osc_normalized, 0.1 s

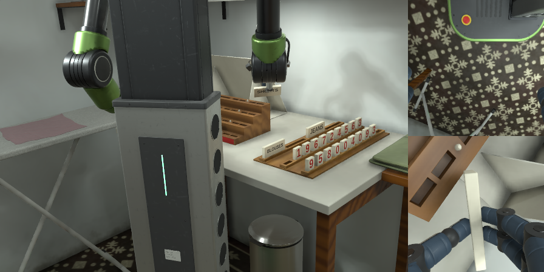R 551 -121 1032, 55 16 -82, 77 28 57, 5, tips 0 -12 144, 12 11 146, -12 11 147. L 92 221 773, 2 0 -100, -100 9 -2, 126, tips 0 75 145, 12 -74 147, -12 -74 147. Base. Camera -1035 -438 1398, 88 33 -33, 33 -94 -7

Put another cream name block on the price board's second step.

[-0.013, 0.132, 0.006, 0.046, 0.027, -0.092, 1.00, 0.000, 0.000, 0.000, 0.000, 0.000, 0.000, 0.000, 0.000, 0.000, 0.000, 0.000, 0.000, 0.000, 0.000, 0.000, -1.00, 0.000, 0.000, 0.000, 0.000, 0.000, 0.000, 0.000, 0.000, 0.000, 0.000, 0.000, 0.000]
